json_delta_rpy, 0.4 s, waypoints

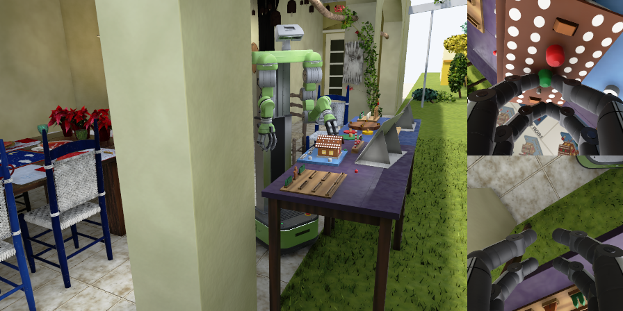R 403 -445 928, 0 0 -100, 0 100 0, 16, tips 18 -16 146, 18 16 147, -18 16 147, -18 -16 146. L 444 55 934, 61 -21 -77, -61 50 -62, 9, tips 18 12 145, 18 -13 145, -18 -3 146, -18 6 145. Base. Camera 1990 -1605 1447, -83 49 -27, 52 86 -4

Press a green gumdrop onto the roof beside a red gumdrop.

{"right": {"position": {"x": -0.2, "y": 0.2, "z": 0.1}, "rotation": {"roll": 0.1, "pitch": 0.1, "yaw": 0.0}, "thumb": {"thumb_x": 0.0, "thumb_y": -0.3, "thumb_z": -0.1}, "index": {"index_x": 0.0, "index_y": 0.6, "index_z": 0.2}, "middle": {"middle_x": 0.0, "middle_y": -0.1, "middle_z": 0.0}, "ring": {"ring_x": 0.0, "ring_y": -0.2, "ring_z": -0.2}}, "left": {"position": {"x": 3.4, "y": -6.2, "z": -12.1}, "rotation": {"roll": 0.1, "pitch": 0.2, "yaw": 0.1}, "grip": 0.00, "thumb": {"thumb_x": 0.3, "thumb_y": -28.4, "thumb_z": -17.2}, "index": {"index_x": 0.0, "index_y": 42.2, "index_z": -29.0}, "middle": {"middle_x": 0.0, "middle_y": 41.0, "middle_z": -35.0}, "ring": {"ring_x": 0.0, "ring_y": -41.0, "ring_z": -32.9}}, "base": {"forward": -0.1, "left": 0.2, "turn_left": 0.0}}
